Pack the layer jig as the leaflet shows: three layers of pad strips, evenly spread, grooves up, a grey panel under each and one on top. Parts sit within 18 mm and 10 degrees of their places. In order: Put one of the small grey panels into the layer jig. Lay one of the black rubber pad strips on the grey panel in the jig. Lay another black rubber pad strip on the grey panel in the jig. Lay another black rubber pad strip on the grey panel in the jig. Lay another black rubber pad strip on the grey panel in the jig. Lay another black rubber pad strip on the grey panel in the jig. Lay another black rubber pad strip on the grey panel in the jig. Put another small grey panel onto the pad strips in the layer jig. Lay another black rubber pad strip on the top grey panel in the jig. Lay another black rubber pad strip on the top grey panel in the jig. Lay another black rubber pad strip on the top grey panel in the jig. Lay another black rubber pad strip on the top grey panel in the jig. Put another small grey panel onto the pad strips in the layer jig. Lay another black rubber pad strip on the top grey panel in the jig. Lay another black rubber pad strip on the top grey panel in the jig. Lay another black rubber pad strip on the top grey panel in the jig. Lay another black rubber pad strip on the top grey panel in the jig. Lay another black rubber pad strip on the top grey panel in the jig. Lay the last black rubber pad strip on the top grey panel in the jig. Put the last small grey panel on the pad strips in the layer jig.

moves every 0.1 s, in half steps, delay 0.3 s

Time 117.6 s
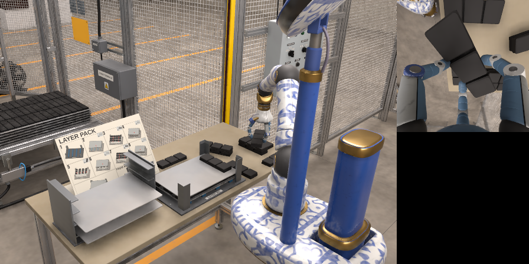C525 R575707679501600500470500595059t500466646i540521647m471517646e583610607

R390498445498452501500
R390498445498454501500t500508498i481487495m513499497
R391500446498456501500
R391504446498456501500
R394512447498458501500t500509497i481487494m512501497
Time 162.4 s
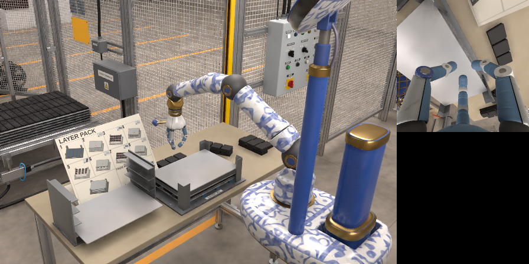C525 R476704654500600500531500595028t500479646i523513646m484510647e533617602

B526479500
B523482499
B519485499
B515488500
B511491500
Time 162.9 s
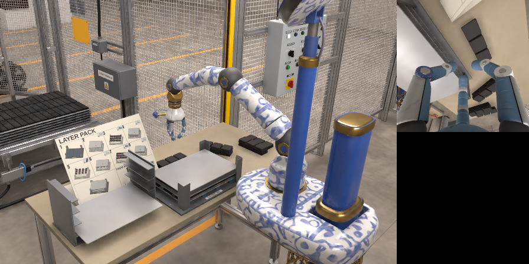C525 R474704676500600500531500595028t500479646i523513646m484510647e532617624

B507494500
hold
hold
hold
hold
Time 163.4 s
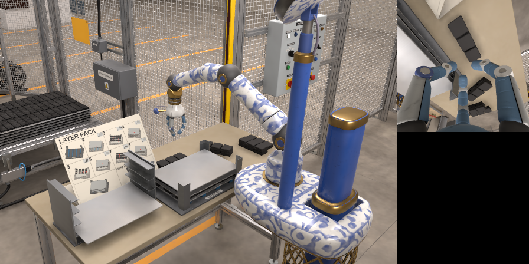C525 R474704686500600500531500595028t500479646i523513646m484510647e532617633

hold
hold
R497522500t500497500i498499500m495503500
R497548500t500491500i503502500m490505500
R493572500t500486500i508505500m486508500
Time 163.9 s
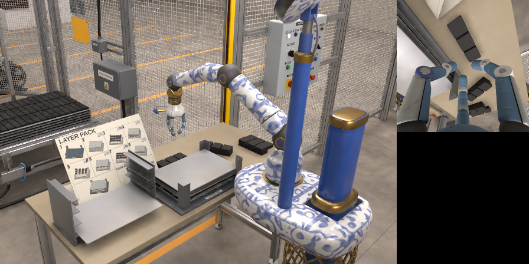C525 R474704686500600500531500595028t500479646i523513646m484510647e532617633

R492586499t500483500i513507500m484509500
R492584499t500483500i515509500m484509500
R494570499500498500500t500483500i516509500m484509500
R497550500t500487500i513507500m487507500
R497534500
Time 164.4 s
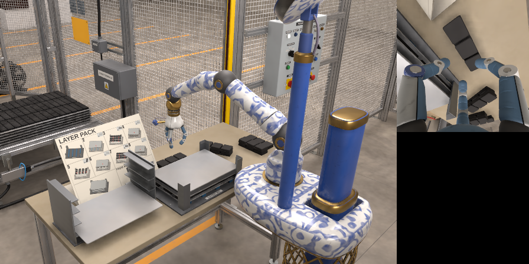C525 R472721685500600500531500595058t500462647i532518646m468518647e528624636

R499516498
hold
hold
hold
R500500500
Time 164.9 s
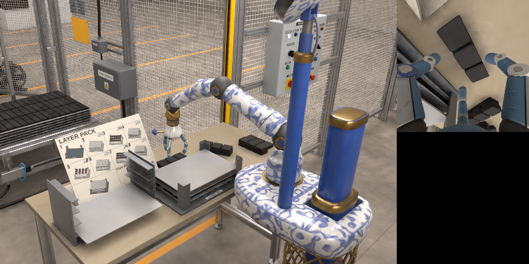C525 R471731685500600500530500595091t500446647i546527647m454526647e525631638

R500510500
R502526499
R503540498
R502546499
R500542500
R500530500
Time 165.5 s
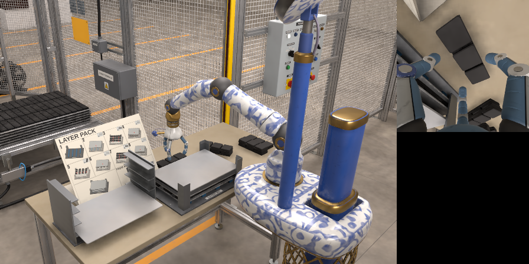C525 R471734685500600500530500595091t500446647i547527646m453527647e525632638

R500518500
hold
hold
hold
R502500499t500506500i495497500m504498500
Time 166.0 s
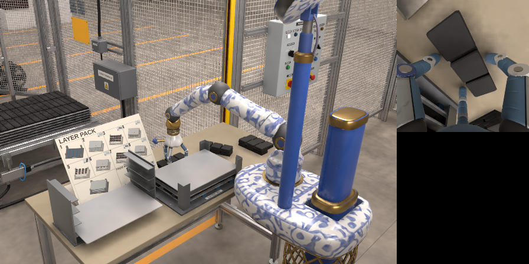C525 R472743685500600500530500595091t500446647i547527646m453527647e523638639

Rt500511500i490494500m509495500
Rt500512500i489494500m510494500
Rt500512500i501500500m510494500
Rt500500499m510494500
Rt500503499i491495499m505498499
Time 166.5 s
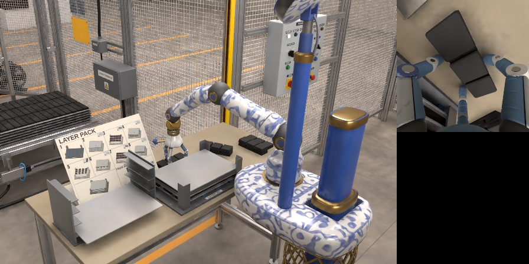C525 R472744685500600500530500595078t500454647i541523647m459524647e523638639

Rt500509498i481489497m512494497
Rt500515497i476487495m515492495
Ri479488495m516493495
Rt500513497i479487494m515496495
R500486500t500510498i480486494m513500497
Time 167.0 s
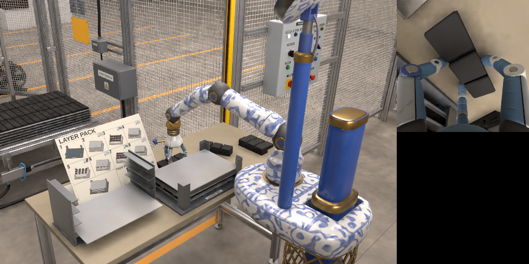C525 R472744685500600500530500595064t500461646i539522647m467517646e523638639

R500464500
R502438499503500500500
R505412496
R513396490500500500500i480485494m512501497
R522392483
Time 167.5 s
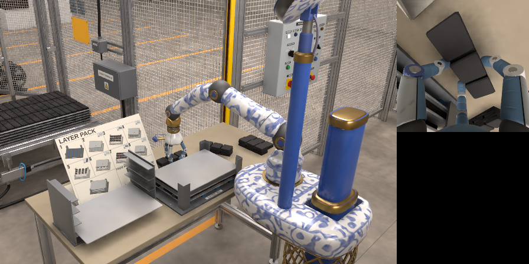C525 R472738685500600500530500595058t500465646i538523647m471513645e524636639

R534400475
R544418465m512502497
R556440455
R571460444
R578480437t500509497i478488494m511496496
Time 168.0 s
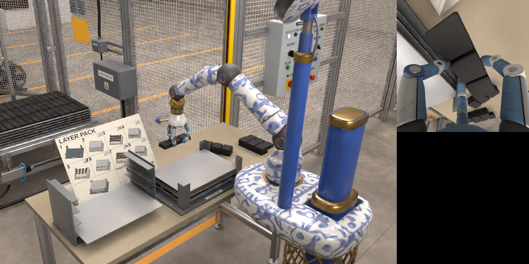C525 R478712680499600501530499595058t500465646i538522647m471514645e531616632

R578498437
R566518448
R545534464
R526540478
R511536492i480486494m512499497
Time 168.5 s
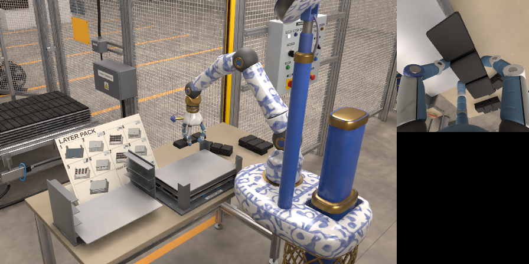C525 R495705666499600501530499595057t500466646i538523647m471513645e545597620

R505524496
R502510499
hold
Ri480486494m512500497
R500500500
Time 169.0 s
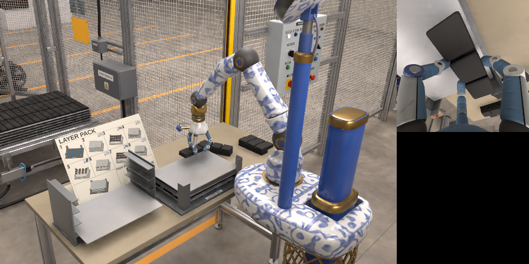C525 R502714660500600501530500595057t500466645i538523647m471513644e546596619

R505506504500498500500
R510514510500494500500
R511522512500494500500
R508530507499496498500
R504530502i480486494m512501497
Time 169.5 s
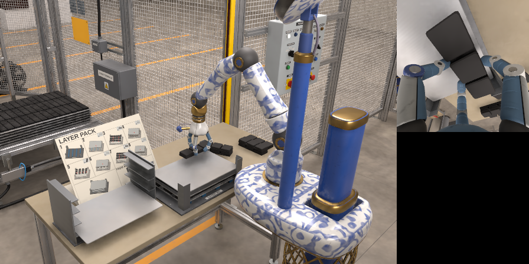C525 R502715661500600501529499596057t500466645i538522647m472513644e545597620

R501526502
R500516500
R500506500
hold
hold
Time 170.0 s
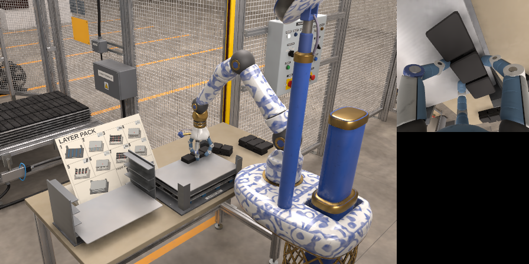C525 R504723662501600500526500596057t500466645i539522647m472514645e543600624

R500500500t500506498i484489496m508499498
R500498500500500500500t500502499i495496499m503500499
R500496500t500499500i501500500m499500500
R500496500t500499500i501500500m499501500
R500494500t500498500i500501500m498502500
R500490500t500498500i500501500m498502500
R500480500t500492501i503502500m493505501
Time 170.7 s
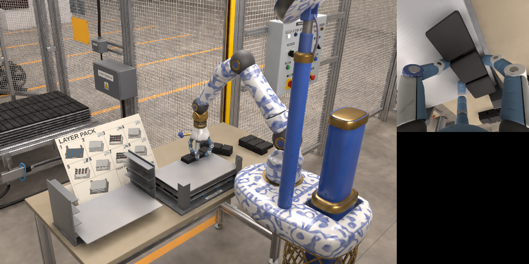C525 R504723662500600500526500596060t500465645i541523647m471513645e543600624

R501466504t500489501i505502500m489509501
R508450517500502500500
R516440531500504500500i501500500m495505501
R524448552498504501500t500499501i498499500
R532464573500506500500i496498500
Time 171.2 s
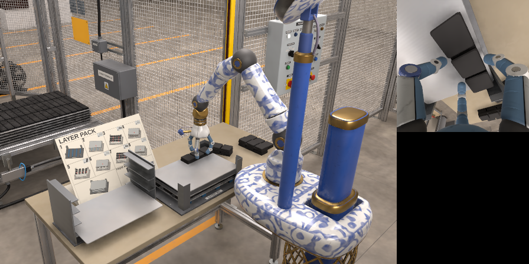C525 R504718663500600500526500596074t500457646i544526647m464518645e545598622

R540484590499508498500i495498499
R545496599500508500500i496498500
R548508604500508500500
R547516602502508499500e512538563
R546524601502506499500e514544565
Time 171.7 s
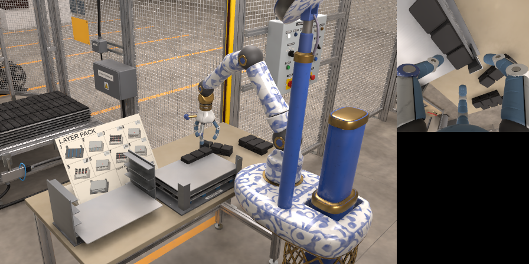C525 R511707679500600499531501595080t500453647i543525647m459523646e551597626

R546530598501506502500e510550563
R540538590501508502500e507556560
R536544578503506500500
R526550558503504500500
R516552535503504500500
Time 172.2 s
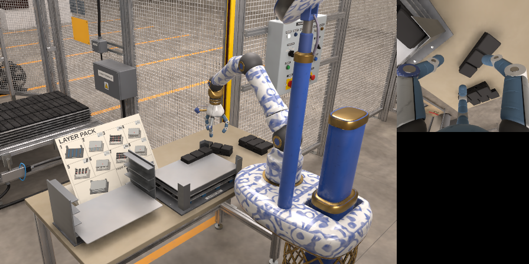C525 R524712707500600499538501593078t500453647i541524647m459523646e553609644

R508542517
R502530506
R500516500
R499504498500500500500
hold
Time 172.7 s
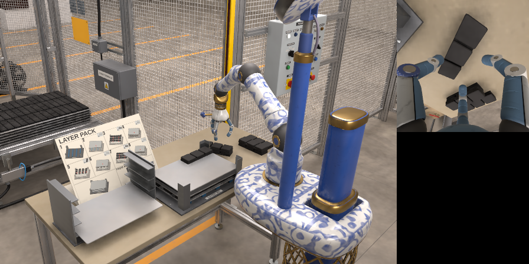C525 R530724721500600499542501591078t500453647i541524647m459523646e554622654

hold
R496518498t500497499i502501499m498502500
R495536496502498499500t500493499i506503499m494504500
R496544498i506503500
R500542500t500496500
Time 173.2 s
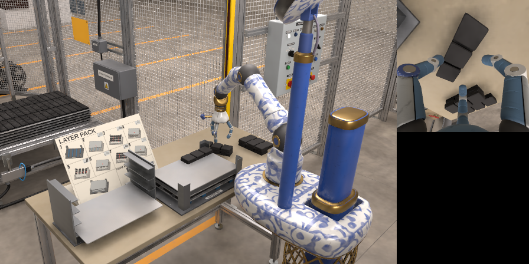C525 R530727721500600500542500591078t500453647i541524647m459523646e554623655

R500534500
R500524500
R500514500
hold
hold
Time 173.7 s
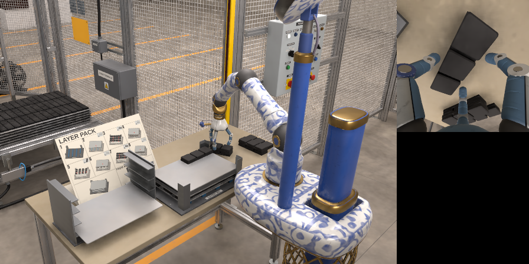C525 R529737720500600500541500591092t500446646i546527647m454527646e552628657

hold
Rt500506500i495497500m505497500
Rt500512500i490495500m510494500
Rt500512500i490494500m511494500
Ri490494500m510494500
Rt500501500i497498500m503498500
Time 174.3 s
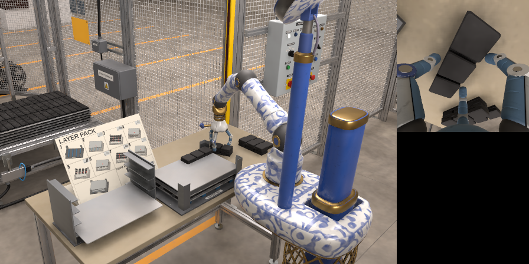C525 R529739720500600500541500591086t500449646i544525647m456526646e552629658

Rt500506499i495496499m505496499
Rt500512498i489493497m510493497
Rt500515497i485490496m514490496
R502486499t500515497
R502462499498498501500t500519496i490489497m510488497
R497432492498490501500i495489498m506489498
